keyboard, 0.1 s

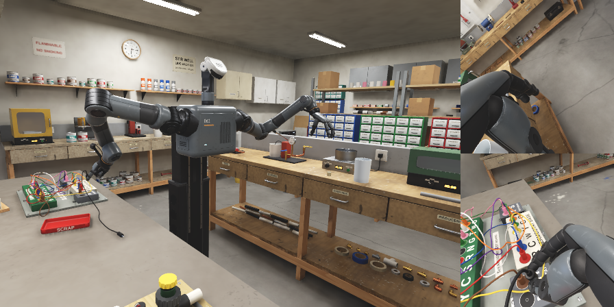R -722 365 1324, -67 71 -21, -13 16 98, 0, tips 13 36 123, 25 59 125, 6 45 63, -14 43 57. L 543 145 1571, 0 100 0, -69 0 73, 96, tips 17 13 122, 29 -106 123, 6 -107 125, -18 -107 121. Base. Camera 503, 0 17 99, 100 -2 0

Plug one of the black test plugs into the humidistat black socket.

R> f11 thumb 1 0 1
